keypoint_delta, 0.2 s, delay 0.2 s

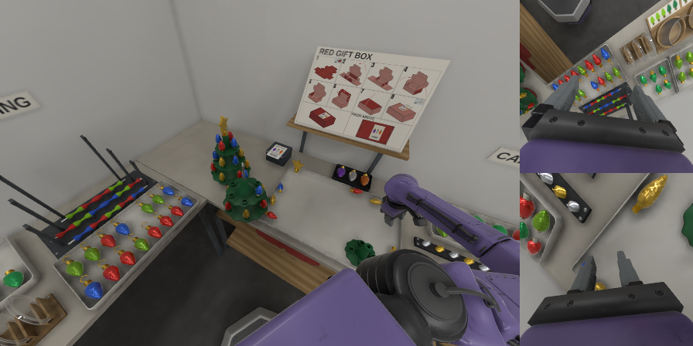R 535 624 347, 39 92 -3, -85 35 -38, 40. L -553 284 108, 1 100 0, -96 0 -27, 94. Base. Head -28 46. Camera 709, 0 72 69, 100 0 0

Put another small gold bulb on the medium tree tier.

R512497427460524485446504550 L500500500 B500500500 E500499
